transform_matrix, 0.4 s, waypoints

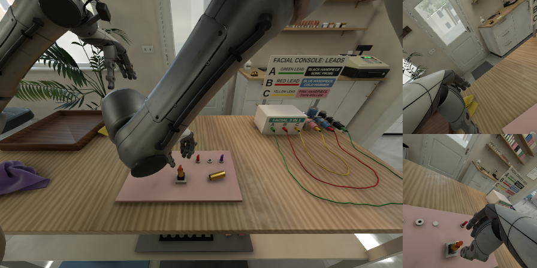R 448 96 136, 2 -1 -100, 87 -50 2, 37, tips 14 22 136, 24 82 137, 6 67 130, -11 71 130. L 607 294 330, 0 0 -100, -100 0 0, 104, tips 9 10 133, 25 -112 135, 7 -113 135, -11 -113 131. Camera 142 7 450, 81 4 -59, 5 -100 0
right matrix: 0.500 0.866 0.021 0.448 0.866 -0.500 -0.007 0.096 0.004 0.022 -1.000 0.136; gripper: 0.037; thumb: 0.014 0.022 0.136; index: 0.024 0.082 0.137; middle: 0.006 0.067 0.130; ring: -0.011 0.071 0.130
left matrix: 0.000 -1.000 -0.001 0.607 -1.000 0.000 -0.001 0.294 0.001 0.001 -1.000 0.330; gripper: 0.104; thumb: 0.009 0.010 0.133; index: 0.025 -0.112 0.135; middle: 0.007 -0.113 0.135; ring: -0.011 -0.113 0.131

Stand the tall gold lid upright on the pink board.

right matrix: 0.499 0.866 0.021 0.448 0.866 -0.499 -0.008 0.096 0.004 0.022 -1.000 0.136; gripper: 0.073; thumb: 0.009 -0.010 0.133; index: 0.016 0.113 0.135; middle: 0.006 0.047 0.082; ring: -0.011 0.043 0.075
left matrix: 0.000 -1.000 0.000 0.607 -1.000 0.000 0.000 0.294 0.000 0.000 -1.000 0.330
